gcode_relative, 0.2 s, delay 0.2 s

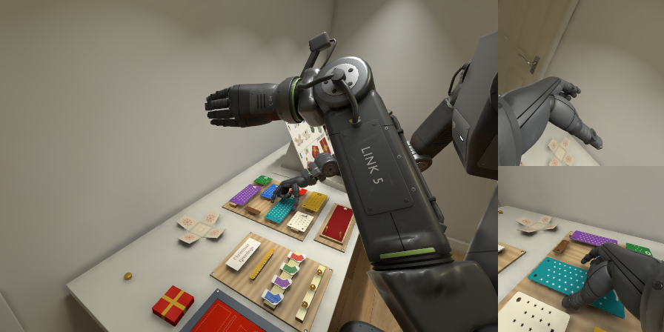R 499 -26 834, 1 55 -83, 100 0 1, 48, tips 13 -3 104, 13 80 105, 5 37 63, -8 34 55, -18 33 50. L 492 261 1223, 74 -61 -27, -64 -77 -1, 81, tips 13 10 103, 18 -89 104, 3 -89 105, -11 -90 102, -24 -88 86. Base. Camera 233 619 1296, 49 -76 -42, -84 -55 2

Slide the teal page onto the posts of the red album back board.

T1 G91 G1 X0.0 Y0.0 Z0.0 A0.0 B0.0 C0.0 S47.4
T1 M100 (thumb) 0.0 1.4 0.0
T1 M100 (index) 0.0 -1.5 0.0
